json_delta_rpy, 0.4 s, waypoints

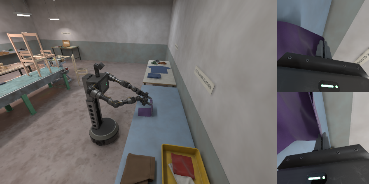R 876 -136 198, 91 6 -41, 41 3 91, 2. L 867 17 198, 91 -5 -40, 40 2 91, 2. Base. Camera 902 -1484 1180, -13 85 -50, 99 17 2

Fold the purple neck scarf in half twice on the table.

{"right": {"position": {"x": -4.1, "y": -3.1, "z": -32.2}, "rotation": {"roll": 0.1, "pitch": 2.3, "yaw": 2.4}, "grip": 0.00}, "left": {"position": {"x": -12.0, "y": -4.1, "z": -32.5}, "rotation": {"roll": 0.0, "pitch": 2.5, "yaw": 2.5}, "grip": 0.00}, "base": {"forward": 0.2, "left": 0.0, "turn_left": 0.0}}
